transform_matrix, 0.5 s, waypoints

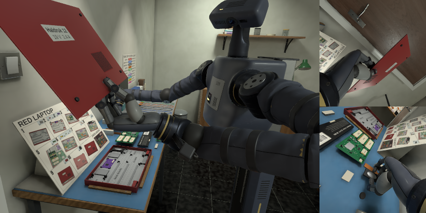R 544 -438 25, 0 0 -100, 24 97 0, 11, tips 17 28 107, 18 64 108, 6 44 64, -10 41 58, -22 40 52. L 482 321 443, 49 -14 86, -86 3 50, 0, tips 15 -41 124, 21 -53 125, 6 -51 125, -12 -49 118, -28 -53 108. Base. Camera 416 723 522, -11 -95 -29, -99 10 4
right matrix: -0.972 0.235 0.004 0.544 0.235 0.972 0.003 -0.438 -0.003 0.004 -1.000 0.025; gripper: 0.011; thumb: 0.017 0.028 0.107; index: 0.018 0.064 0.108; middle: 0.006 0.044 0.064; ring: -0.010 0.041 0.058; little: -0.022 0.040 0.052
left matrix: 0.092 -0.865 0.493 0.482 0.990 0.027 -0.136 0.321 0.104 0.501 0.859 0.443; gripper: 0.000; thumb: 0.015 -0.041 0.124; index: 0.021 -0.053 0.125; middle: 0.006 -0.051 0.125; ring: -0.012 -0.049 0.118; little: -0.028 -0.053 0.108
base: 0.000 0.000 0.000

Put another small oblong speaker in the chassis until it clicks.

right matrix: -0.970 0.243 0.018 0.552 0.243 0.969 0.048 -0.332 -0.006 0.051 -0.999 0.054; gripper: 0.000; thumb: 0.017 0.033 0.104; index: 0.019 0.057 0.105; middle: 0.006 0.045 0.063; ring: -0.010 0.042 0.056; little: -0.022 0.041 0.051
left matrix: 0.092 -0.866 0.492 0.482 0.990 0.028 -0.136 0.321 0.104 0.499 0.860 0.444; thumb: 0.018 -0.081 0.099; index: 0.020 -0.031 0.113; middle: 0.005 -0.041 0.120; ring: -0.011 -0.046 0.117
